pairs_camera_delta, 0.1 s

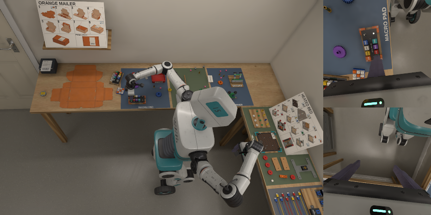R 474 340 1405, -10 50 86, -9 -86 50, 128. L -244 -74 1806, -9 51 86, 9 86 -50, 0. Base. Camera 2394, 10 -51 -86

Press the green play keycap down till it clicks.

R: position x=+0 y=+0 z=+0 | L: position x=-1 y=+3 z=+5 | base forward=+0 left=+0 turn_left=+0.0
